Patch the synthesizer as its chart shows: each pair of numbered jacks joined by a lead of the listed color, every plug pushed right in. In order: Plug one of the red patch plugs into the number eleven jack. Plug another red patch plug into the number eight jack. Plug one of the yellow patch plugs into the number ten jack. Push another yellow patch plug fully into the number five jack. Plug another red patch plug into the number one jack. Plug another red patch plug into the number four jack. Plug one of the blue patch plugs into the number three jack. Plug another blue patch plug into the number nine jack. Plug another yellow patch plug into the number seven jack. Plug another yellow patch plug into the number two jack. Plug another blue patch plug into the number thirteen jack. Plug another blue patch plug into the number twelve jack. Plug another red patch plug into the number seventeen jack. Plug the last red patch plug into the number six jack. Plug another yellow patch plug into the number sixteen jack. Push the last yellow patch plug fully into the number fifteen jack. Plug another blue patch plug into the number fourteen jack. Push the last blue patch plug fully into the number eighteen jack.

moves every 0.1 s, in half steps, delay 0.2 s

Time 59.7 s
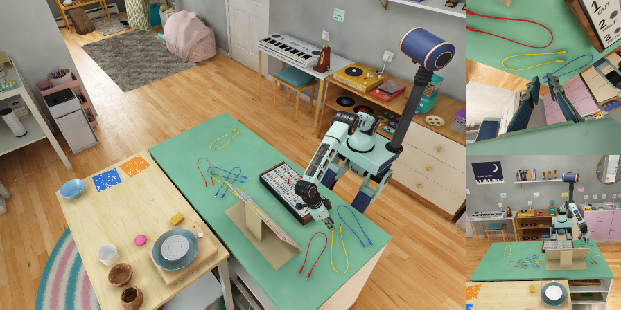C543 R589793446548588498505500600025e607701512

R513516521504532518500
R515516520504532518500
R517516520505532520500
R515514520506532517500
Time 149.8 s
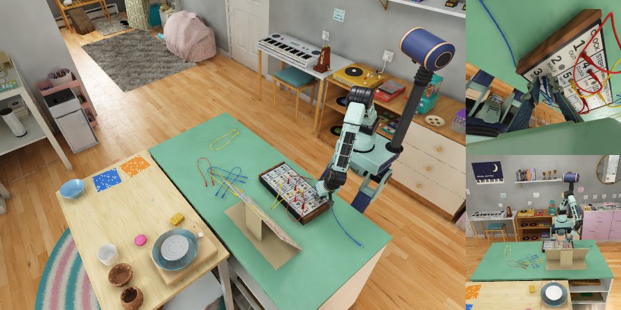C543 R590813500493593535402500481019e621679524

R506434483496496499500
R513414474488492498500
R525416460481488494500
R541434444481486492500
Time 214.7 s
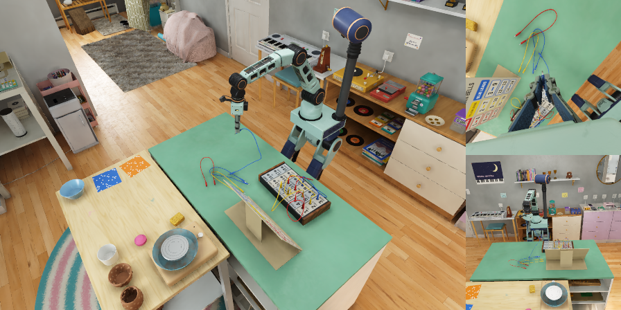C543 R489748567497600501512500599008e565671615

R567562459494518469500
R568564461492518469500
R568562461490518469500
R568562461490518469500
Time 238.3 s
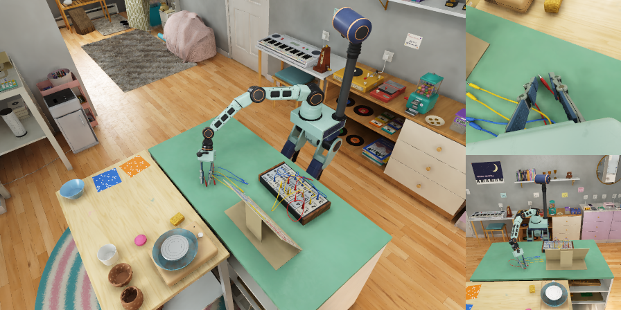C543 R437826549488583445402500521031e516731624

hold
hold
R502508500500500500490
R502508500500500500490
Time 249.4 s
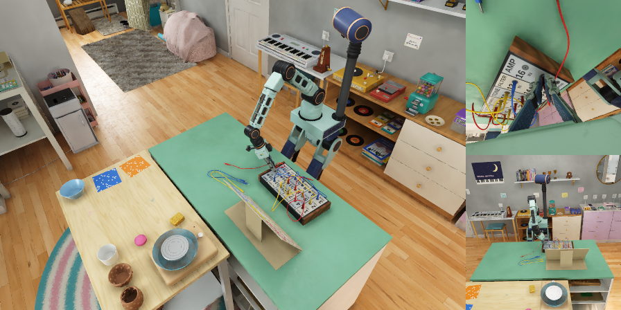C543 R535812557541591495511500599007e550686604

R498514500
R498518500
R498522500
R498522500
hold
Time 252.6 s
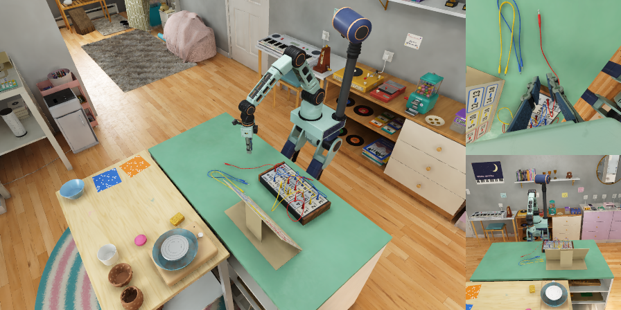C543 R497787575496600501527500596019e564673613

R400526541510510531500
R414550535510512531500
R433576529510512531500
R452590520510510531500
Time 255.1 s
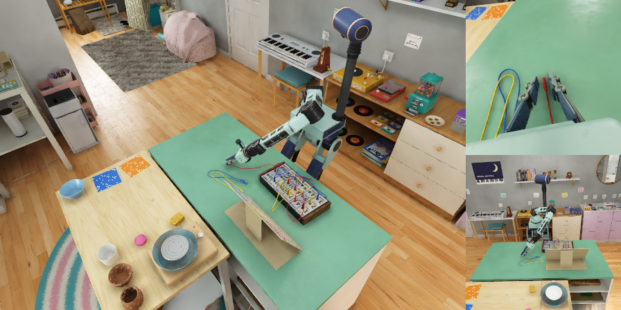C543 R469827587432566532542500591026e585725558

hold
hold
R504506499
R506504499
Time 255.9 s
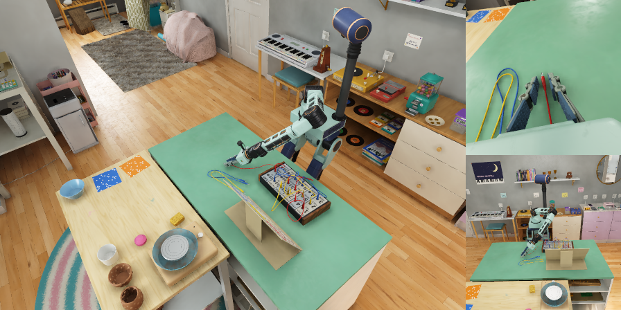C543 R469827587430564532542500591026e586726558

R502504500500500498490
R502504498500500498490
R500504500500500500484
hold
hold
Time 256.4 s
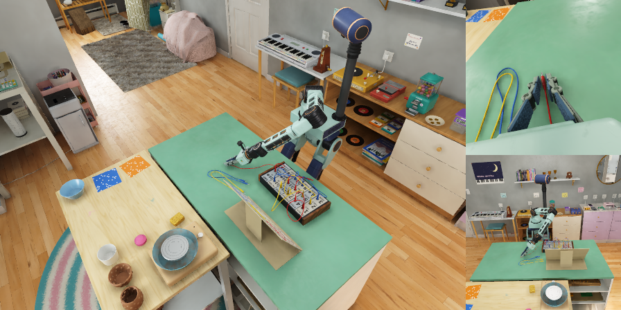C543 R469827586430564532542500591014e586726558

R500502500500500498500
hold
hold
hold
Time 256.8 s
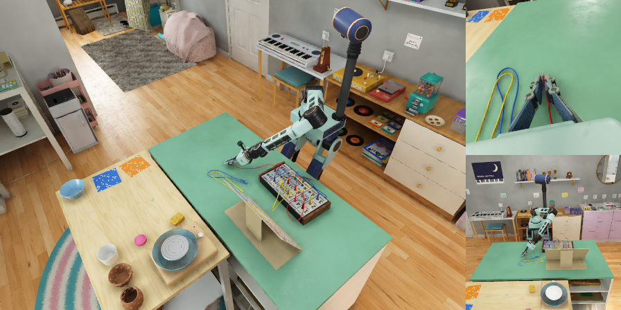C543 R469828586430564532542500591007e586727558

R502498500
R502480500499498496500
R506456497497496494500
R515430492494492487500
R526414483491488477500
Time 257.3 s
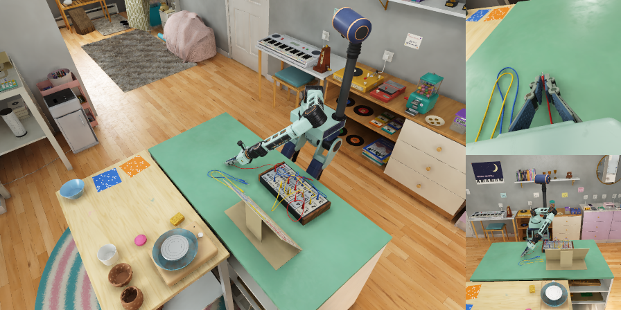C543 R470826586431565532541500591007e586724558

R532406480490486471500
R534402479490486469500e457342637
R537402475492484469500e462368644
R541402473492484469500e472396639
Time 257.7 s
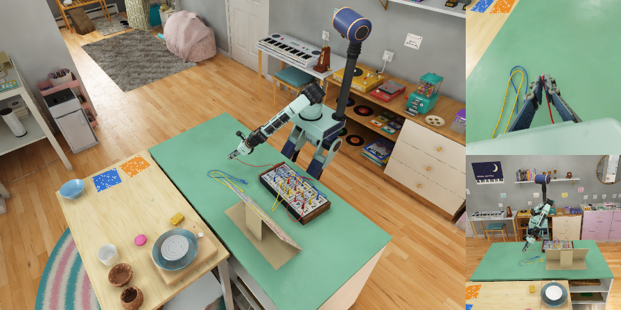C543 R475807583440577521533500594007e580688580

R552414465494484469500e487426615
R565426457494482469500
R580450449496482468500
R588474444496484466500
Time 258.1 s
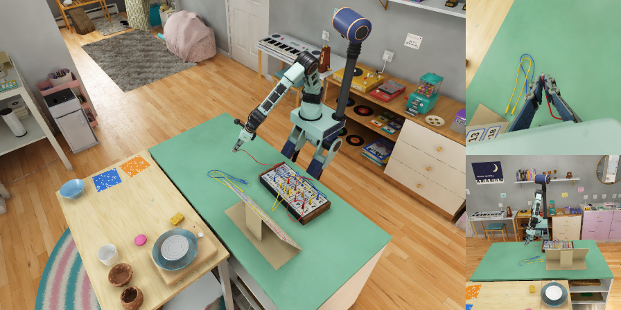C543 R486787576457590509521500598007e578670605

R591490440498484466500
R591498440498482466500
R593504441498484466500
R595504439500484466500
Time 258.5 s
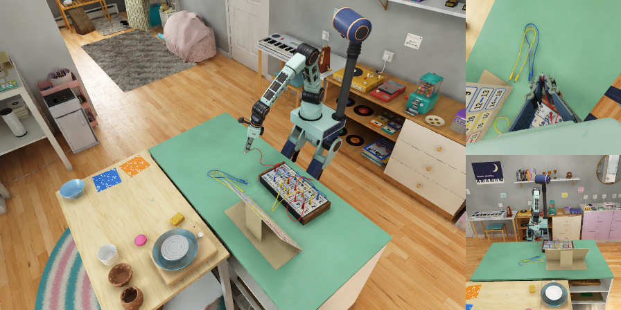C543 R501782565475597503510500599007e578668610

R593504439502484467500
R593504439502482467500
R593506439502482467500
R593504439502484467500
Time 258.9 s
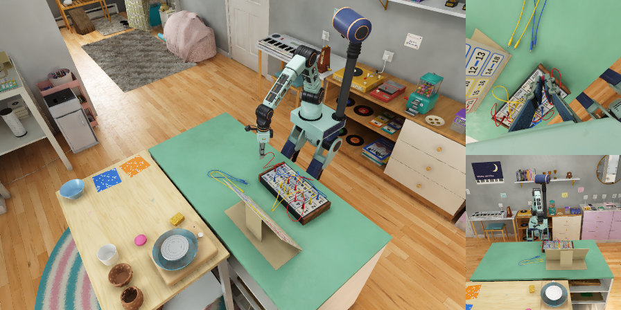C543 R523782550501600501497499600007e576671605

R589504442504484467500
R591504442506484467500
R591506442506484469500
R591508442506484469500
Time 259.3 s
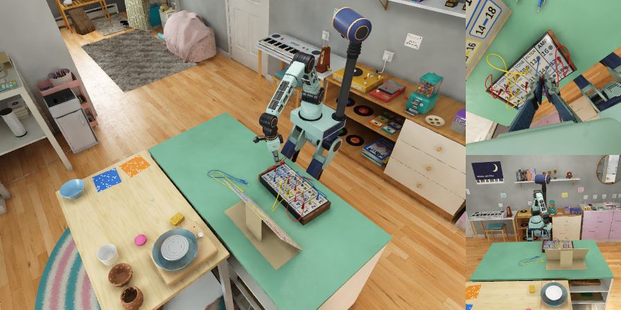C543 R540783539521598503485500599007e573676599

R587516442506486471500
R584528445506486471500
R574546452509486473500
R565564457509486473500
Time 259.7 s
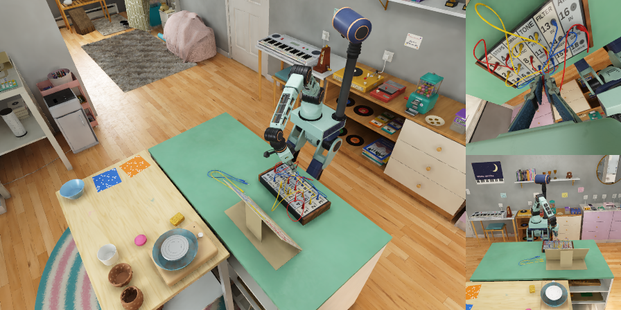C543 R561786524543589513472499596007e568690584

R550572467507488477500
R533568478506492483500
R523558487503496490500
R515544490
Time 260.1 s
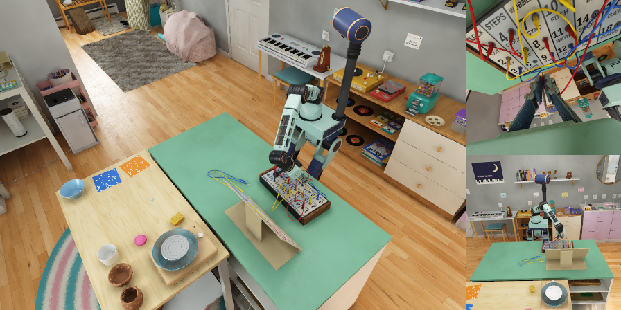C543 R574799515557579524462500593007e564710571

R507522495500500500500
hold
hold
hold
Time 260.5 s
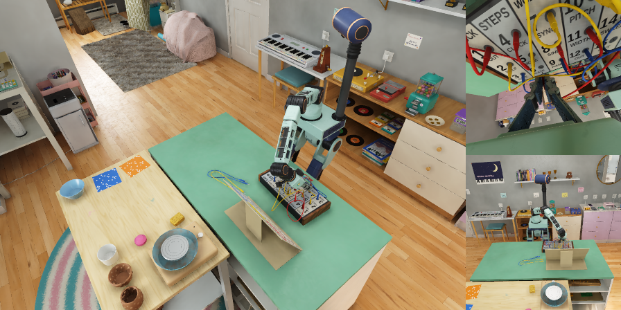C543 R577807513559576525461500592007e564715569

hold
R500508500500500498500
R500514500501500496500
R500516498
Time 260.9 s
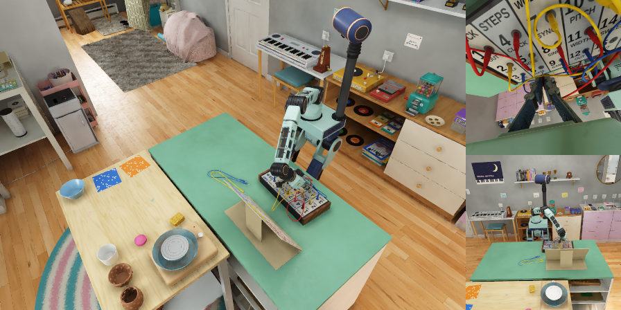C543 R577808513560576525461500592007e564715569

R500512498
R502510500
R500508500
R500510500
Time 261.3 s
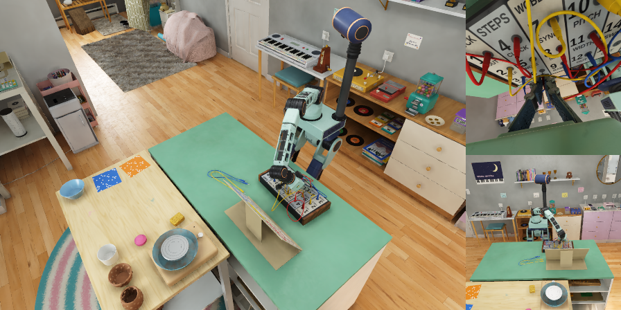C543 R577810513561575526461500592007e563718568

R500510500
hold
hold
hold
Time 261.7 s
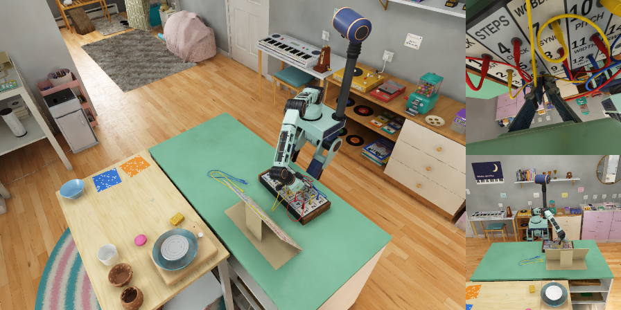C543 R577812513561575526461500592007e563719568

R500502502494500515500
R502502502486500530500
R502500502483500539500
R500500500484500534500
R498504498491500521500
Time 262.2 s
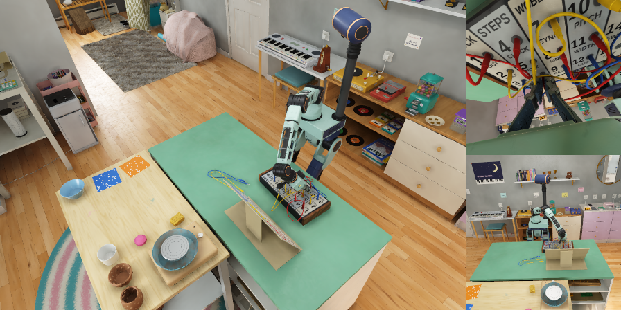C543 R577812513553582522461500592007e567711570

R498508498
R496510499
R496508499500500502500
R498508500
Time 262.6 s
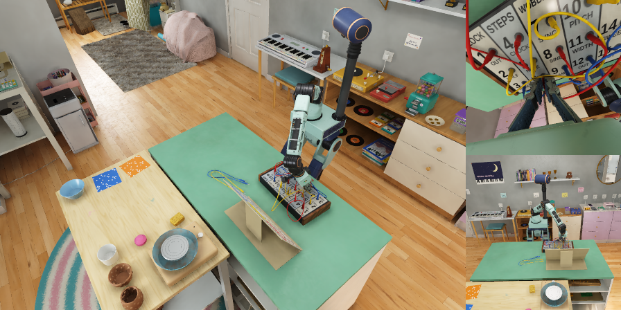C543 R578812513539591516461500592008e573701573

hold
hold
R498514500
R498520500
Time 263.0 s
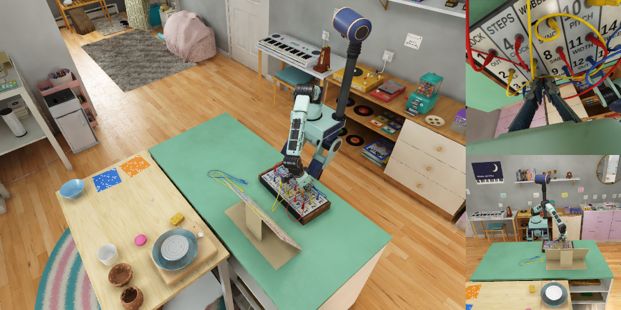C543 R577812513539591516461500592007e573701573

R498524500
R498524500
hold
R500518500
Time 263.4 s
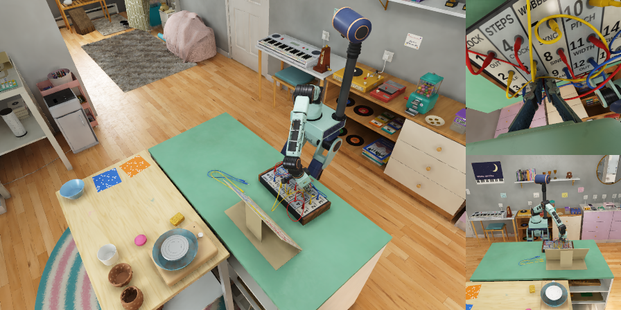C543 R577813513539591516461501592007e573702572

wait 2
R500510500
R500504500
R500502500
R500498500
R498496500
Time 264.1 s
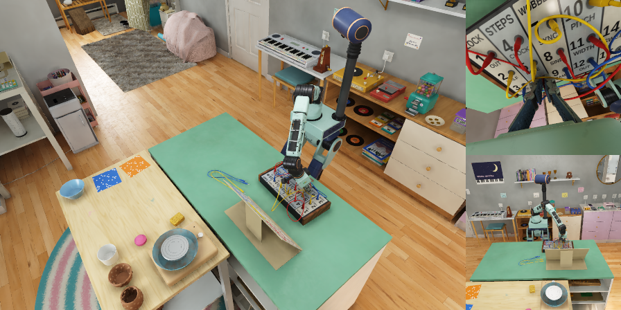C543 R577813513539591516461500592007e573702572

hold
R498494500
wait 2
R498494500500500500511
hold
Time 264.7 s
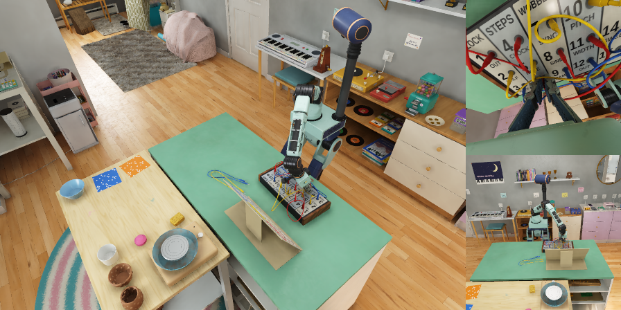C543 R577813513538591516461500592007e573701572

R500496500
hold
R498488498
R491464495500498500500
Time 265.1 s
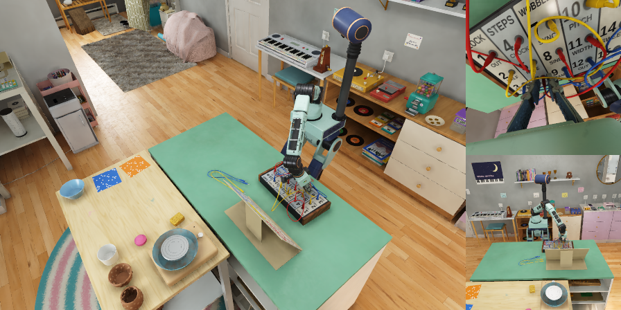C543 R577812513538591516461500592019e573701573

R485436492498490502500
R481416490497480506500
R477404493495472511500
R471404498494468513500
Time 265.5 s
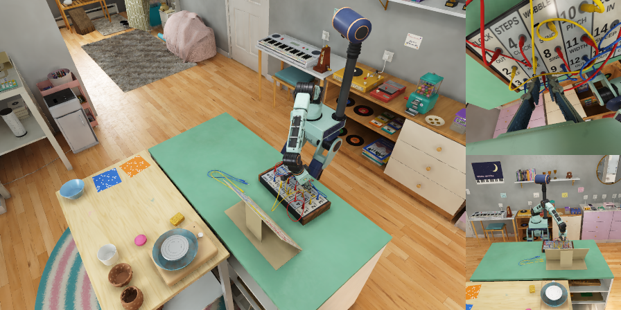C543 R575803512536592517456501590019e575697575

R466402500491466511500
R466404502491466511500
R458412505491466511500
R449418509489466509500
